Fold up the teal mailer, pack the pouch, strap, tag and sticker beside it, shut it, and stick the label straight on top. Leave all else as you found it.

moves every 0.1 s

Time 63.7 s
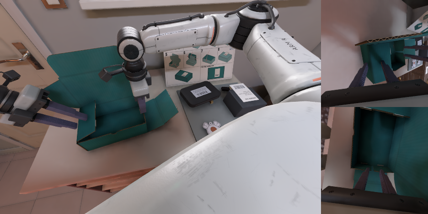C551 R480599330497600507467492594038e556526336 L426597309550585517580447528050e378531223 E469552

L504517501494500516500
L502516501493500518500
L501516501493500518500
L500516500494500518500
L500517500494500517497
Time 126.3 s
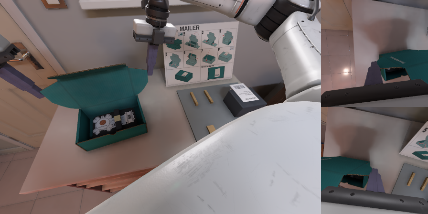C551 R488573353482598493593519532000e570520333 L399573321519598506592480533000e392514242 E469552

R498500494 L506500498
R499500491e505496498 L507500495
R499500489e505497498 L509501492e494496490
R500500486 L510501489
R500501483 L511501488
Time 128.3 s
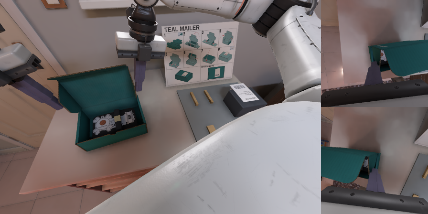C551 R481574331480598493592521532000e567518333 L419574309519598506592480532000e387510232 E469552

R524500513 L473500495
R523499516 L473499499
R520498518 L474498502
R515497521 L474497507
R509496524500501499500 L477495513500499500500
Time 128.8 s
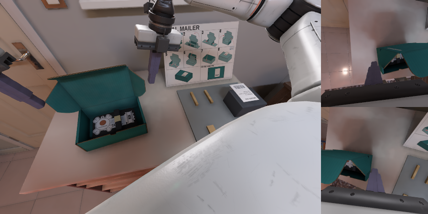C551 R491573340480598493592521532000e577520332 L405573310520598507592479532000e385512231 E469552

R490494524500505498500e482492503 L492494525498495502500e517495525
R474493521500508496500 L507493533497491503500e526493535
R480496513500506497500 L509495523498494503500e519495523
R493499504
hold
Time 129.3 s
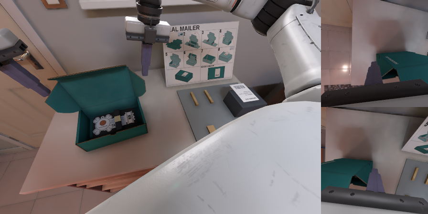C551 R484571348484598494595517524000e566517333 L405570321516599505590483541000e394510242 E469552

R500500499501500500500
R499500499 L501501501
R494500495 L507501500
R489500491 L514500499
R485500491 L516499502
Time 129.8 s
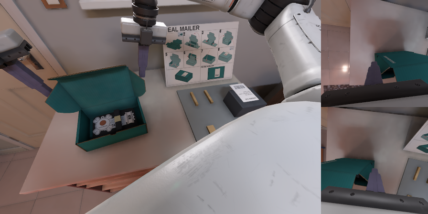C551 R481571346484599495595517524000e565517333 L409571321516599505590483541000e393510242 E469552

R484500493 L516500504
R486501495 L514501505
R488501496 L512501504
R489501496 L512501504
R490502496 L511502503
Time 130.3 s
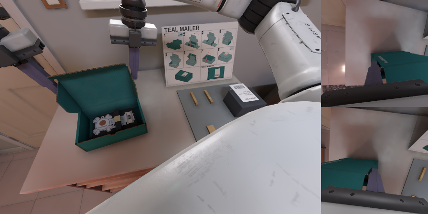C551 R474571343484599495596517524000e558516334 L416571323516599505590484541000e396510245 E469552

R495504493 L509504498
R500506489 L507506492
R502508484 L509508487500500499500e491498487
R503510481 L511510483e490498485
R504511479 L511511482e489501485
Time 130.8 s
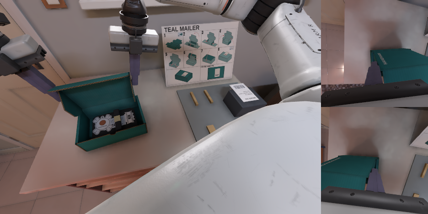C551 R476573336484599496596516524000e560516334 L418573316515599506590484541000e392508240 E469552

R503512480 L511512482e489502485
R503513481 L510514483e490503487
R503514481 L510515484e492503489
R503516483 L510517484
R502517484 L510518485
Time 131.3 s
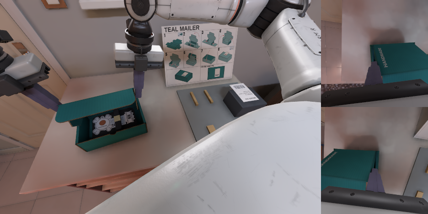C551 R479580327484599495595517525000e564519334 L422579307514599506590484542000e387509232 E469552

R501517486e502502500 L509520486
R500517488 L509521488
R499516491 L508520490
R499512494 L507516494
R498503498 L504507499
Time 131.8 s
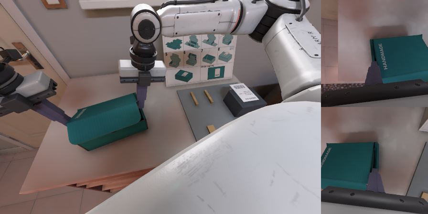C551 R481588322484599495595517525000e566521334 L424587302515599506590484542000e385512229 E469552

R497492502 L502497503
R497484508 L499488508
R498481512 L496483510
R502484512 L492485508
R507490511 L487491503
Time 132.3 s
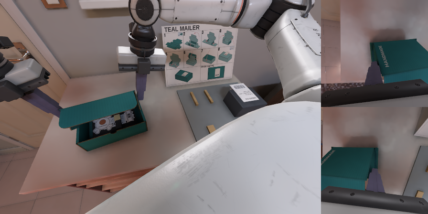C551 R481581327484599495595517525000e566519334 L421580305516599505590483541000e386511231 E469552

R513495509 L483496498
R517498507 L482498496e495499489
R512500504 L489500497
L497500499
hold
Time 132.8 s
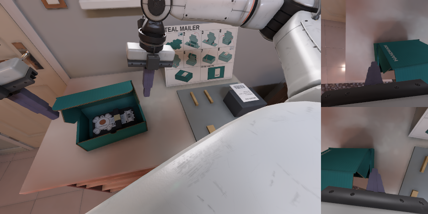C551 R486580329484599495595517525000e572520333 L415580304516599505590483541000e384511228 E469552

hold
R504501491500499500500 L499495507502501498500
R509501481500498500500 L500489516503502495500
R513501471501497500500 L503484524504503492500
R516502463501495499500e511495496 L508481529505503490500
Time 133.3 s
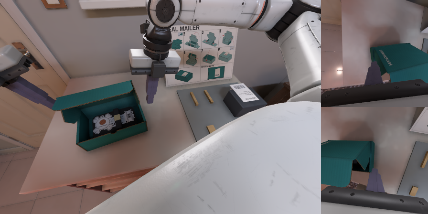C551 R491580319484599495594517528000e575520332 L416574312526596509589473537000e385512231 E469552

R518503460500495499500 L520487526505502490500
R517503460500495499500 L532495519504501491500
R511503459500495500500 L539500515504500492500e505502510
R501503460500496500500 L540500514504499492500
R484503467499498500500 L539501512504499492500
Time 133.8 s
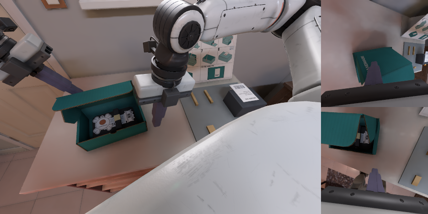C551 R495582297485599495592516536000e576517331 L434572322541590516583456534000e389515238 E469552

R467502475 L536504508503500492500
R460502480499500501500 L526509499502500495500
R458502482499500503500e455494502 L515514489
R458501483e456495499 L508515486
R460501485499500502500e459497497 L505515487
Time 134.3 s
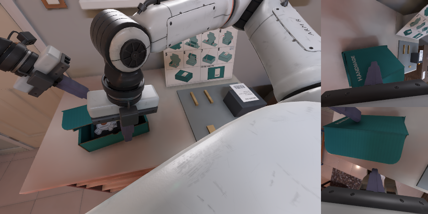C551 R473583286483598494591518536000e549514333 L445577319546587519580450533000e387518237 E469552

R467501488499500502500e468499496 L503513490
R477501491499500502500e479500497 L502511493
R488501495
hold
R500500501
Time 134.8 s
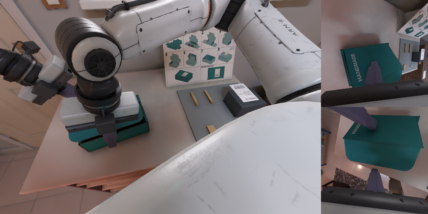C551 R465584283481598493591520536000e539514332 L446581317547587518580450533000e386520235 E469552

hold
R500500501
R502500506
R503500511
R501504513
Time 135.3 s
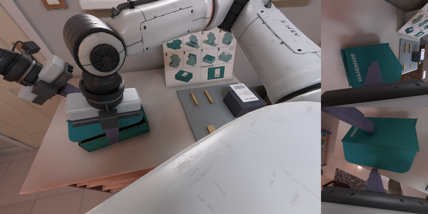C551 R465584286481598493591521536000e541514332 L446581317547587518580450533000e386520235 E469552

R497509511
R496514510
R496516510
R495515513
R493514514
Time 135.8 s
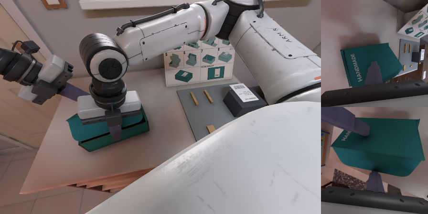C551 R464592292481598492591520536000e542519334 L446581317546587519580450533000e386520235 E469552

R492512516 L500502499
R492509517
R492505518
R493502516 L501503498
R495499511 L505506495
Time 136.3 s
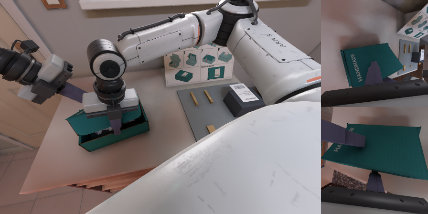C551 R461597299482598492591520536000e542523334 L446580317546586520580450533000e386520235 E469552

L509508492
L509511492
L506512493
L503512494
R498499501 L502510496
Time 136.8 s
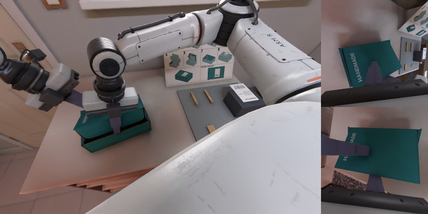C551 R461596300481598492591520536000e542523334 L449585314546587519580450532000e385521234 E469552

hold
L501505498e501498501
hold
hold
R500494498 L504507498499498500500
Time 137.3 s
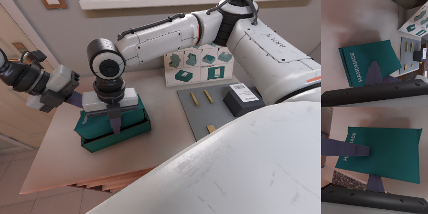C551 R461596299482598492591520536000e542523334 L449585314546586519580450533000e385521234 E469552

R504490495501500500534 L507510497499496500500
R514486498501500499500e509488499 L507512496
R526484504502499497500e519486500 L505514496
R537484514503499495500e528488500 L502516496
R543485523503499492500e531489499 L501516498
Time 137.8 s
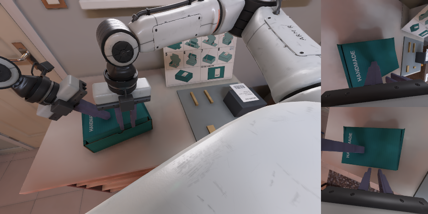C551 R474588302487599496592514538034e550518334 L451592312546586520579450536000e384522233 E469552

R546486526503498491500 L501515499
R545487525503498491500 L500512500
R537489521503498493500 L500510500
R526492515502499494500 L500508500
R513496508 L500506500
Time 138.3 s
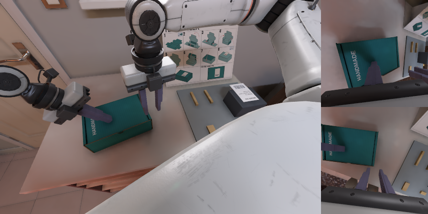C551 R493582313500600500591500541034e566515333 L451597312546586521579450535000e384525234 E469552

hold
L500501500
L499495500499500501500
L493487502498500503500
L485482504496500505500
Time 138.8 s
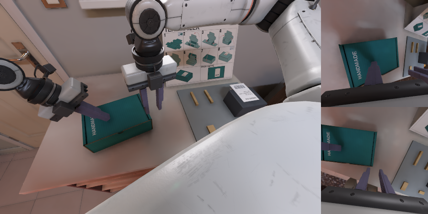C551 R493582314500600500591500541034e566515333 L449593312543588518580453537000e385523234 E469552

L477485504493501509500e510482511
L472490504490501512500e515481517
L471492504489501514500e519482521
L470492504489501515500e521485522
L470491504489501514500e523486522
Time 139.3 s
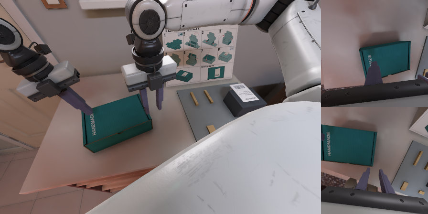C551 R493582314500600500591500541034e566515333 L434587314521598500589481541000e393514243 E469552

L471492503489501514500e524490522
L477493503491501512500e520494517
L483495502494501508500e515497514
L491497501497501504500
hold
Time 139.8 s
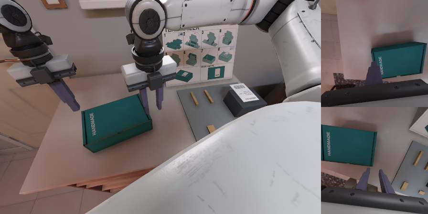C551 R493582314500600500591500541034e566515333 L424584315506599487591500541000e402511251 E469552

hold
hold
B496500496
B483500484
B468501470
R504499498 L503498498 B457502460
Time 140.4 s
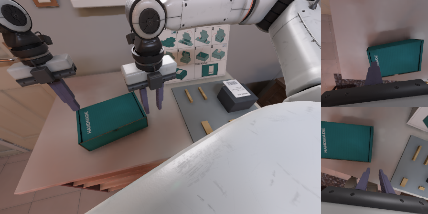C551 R494583313501600500591500541034e566515332 L424585315506599487591500541000e403511251 E469552

B456502459
B463501466
B478500479
R498501501
hold
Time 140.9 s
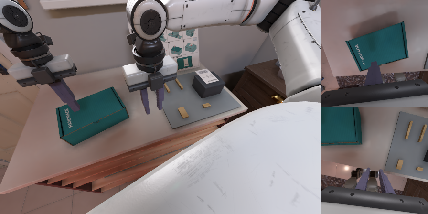C551 R494582314500600500591500541034e566515333 L424584316506599487591500541000e402511252 E469551

hold
hold
R501499499
hold
hold
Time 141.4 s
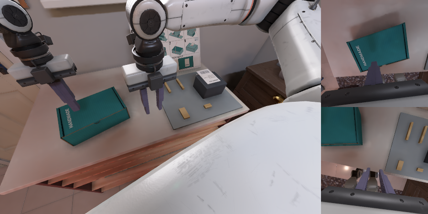C551 R494582314500600500591500541034e566515333 L424585316506599487591500541000e402511251 E469552

R502498512502501495500 L492500501500498500500
R504496526504502490500 L482500503500497500500
R505494541506503484500 L471501505500495500500
R508492552508503480500e465487498 L464501506500493500500
R513493555509503478500e464480494 L462500507500493500500
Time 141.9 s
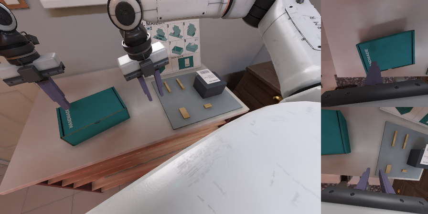C551 R496580331523597508590476536034e555511333 L413585317507599488588500548000e401513251 E469552

R518494553509502477500e465478491 L464500507500493500500
R527499548508499476500e468482490 L471500505500494501500
R535503544506496475500e472490492 L479500504500496501500
R539505540505495474500e477503497 L489500502
R541507538505494474500e480513501
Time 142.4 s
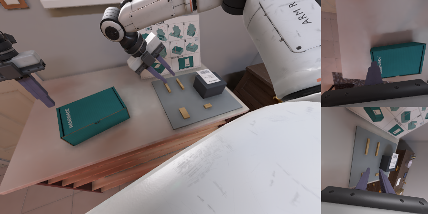C551 R512580356563575520568434532034e539505329 L399585320508599488583500556000e402517253 E469552

R541508537505494473500e482518502
R539507537506495474500
R538510537508497478500
R538515536511499482500
R538519535513501485500
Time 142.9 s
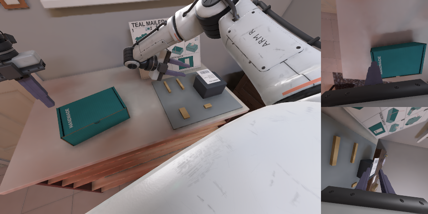C551 R533585377588537531530408524034e532518331 L399585320508599488583500556000e402517253 E469552

R536520534514501487500
R529517528512501490500e503537504
R520512519509500493500e506531504
R512507510e504518502
hold
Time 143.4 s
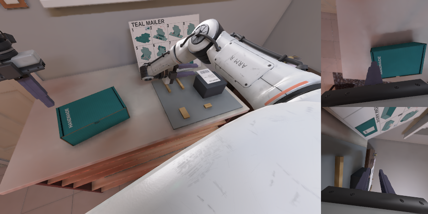C551 R547592390593515534514401506034e532535332 L399585320508599488583500556000e402517253 E469552

R500501500500500500500
R500501500500500500500
hold
R500500500
hold
R502501500
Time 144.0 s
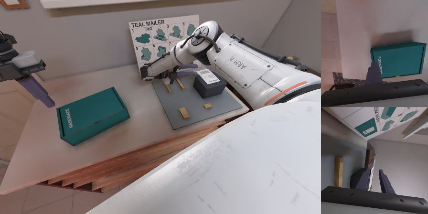C551 R547593390593516534515401505034e532535333 L399585320508599488583500556000e402517253 E469552

R507503501501500499500
R513506502501500497500e510510502
R518508503501500496500e515515503
R519507504501500496500e515512502
R516504504e513507502
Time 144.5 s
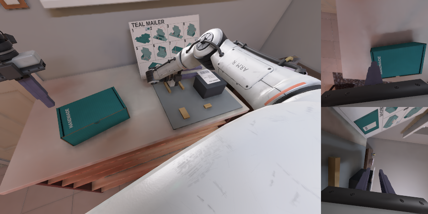C551 R554595391593510534509401504034e537540334 L399585320508599488583500556000e402517253 E469552

R513503504
R513502504
R512501504
R509501503
R505500502
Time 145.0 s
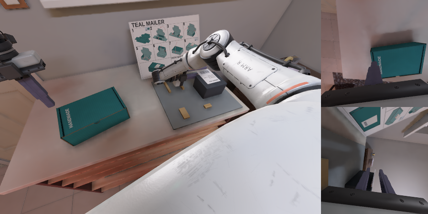C551 R561597393593510534509400504034e542541335 L399585320508599488583500556000e402517253 E469552

hold
hold
R500500500500500500497
R500500500501500500497
hold
R500500500500500500500
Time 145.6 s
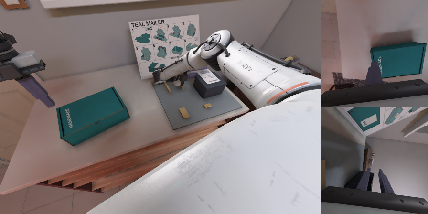C551 R561597393593509534509400503031e542541335 L399585320508599488583500556000e402517253 E469552

R500500500499500500497
hold
R500500500500500500497
hold
R500500500500500500497
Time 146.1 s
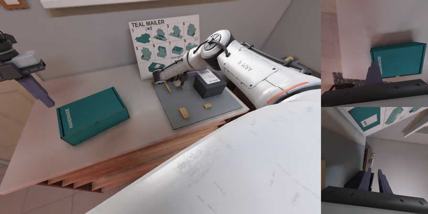C551 R561597393593510534509400504022e543541335 L399585320508599488583500556000e402517253 E469552

hold
R500500500500500500497
hold
R500500500500500500497
hold
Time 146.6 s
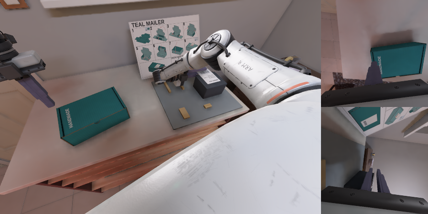C551 R561597393593510534509400504016e543541335 L399585320508599488583500556000e402517253 E469552

R500500500500500500497
hold
R500500500500500500497
hold
R500500500500500500497
